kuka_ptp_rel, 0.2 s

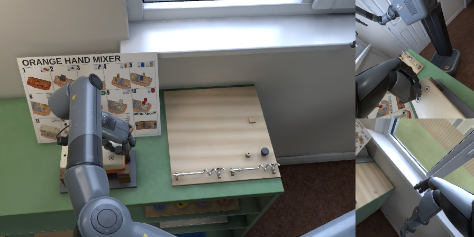R joints 25 90 27 107 -89 104 -157, 421 -331 405, 0 0 -100, 100 -1 0, 96, tips 17 -13 122, 29 106 123, 6 107 125, -18 107 121. L joints 93 73 -95 71 145 -94 -107, 556 336 158, 0 0 -100, 51 86 0, 16, tips 17 -29 123, 25 -61 125, 6 -61 124, -14 -43 57. Torso joints 602. Camera 104 381 1011, 48 -24 -84, -41 -91 4

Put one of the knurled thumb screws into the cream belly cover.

R: PTP_REL {A1 -0.09, A2 -0.11, A3 0.18, A4 0.03, A5 -0.06, A6 0.10, A7 -0.04}
L: PTP_REL {A1 0.12, A2 -6.34, A3 0.70, A4 -3.81, A5 -6.19, A6 -10.66, A7 -17.80}
L: GRIP(1.1)
